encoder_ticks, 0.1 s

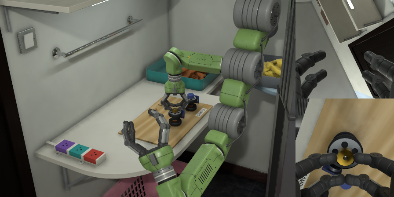R joints 2 -29 37 90 139 121 130, 367 -207 842, 0 1 -100, 99 10 0, 23, tips 19 -18 131, 18 21 131, -18 7 130, -18 -8 130. L joints 60 28 -11 56 -115 159 -26, 409 450 1153, 43 -53 73, 89 11 -45, 61, tips 19 39 147, 18 -39 147, -18 -39 147, -18 39 147. Torso joints 809. Base. Camera 233 1407 1697, 14 -89 -44, -99 -14 -4
2076,1721,2465,3074,3627,3427,3528,23,19,-18,131,18,21,131,-18,7,130,-18,-8,130,2735,2362,1927,2684,736,3857,1755,61,19,39,147,18,-39,147,-18,-39,147,-18,39,147,809,0,0,2048

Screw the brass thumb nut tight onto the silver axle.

2101,1716,2495,3068,3609,3457,3423,34,19,-26,132,18,29,131,-18,19,130,-18,-20,130,2735,2362,1927,2684,736,3857,1755,62,19,39,147,18,-39,147,-18,-39,147,-18,39,147,809,0,0,2048
